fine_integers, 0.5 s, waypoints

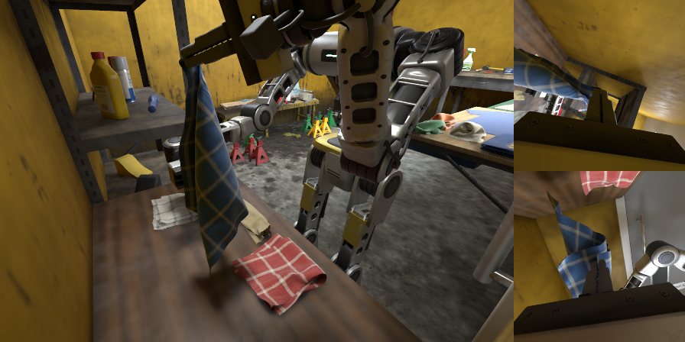R 537 109 1007, -11 99 -9, -99 -11 0, 2. L 571 170 1258, 53 -80 -30, 22 -20 95, 2. Base. Camera 685 517 1269, -46 -76 -46, -85 52 -2
53721,10931,100735,-13604,12147,12440,193,57051,17001,125786,17844,6111,3515,196,0,0,0

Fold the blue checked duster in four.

53675,9854,101010,-13797,12542,11512,19,56847,17366,125461,17794,6583,3764,200,13,-1,0
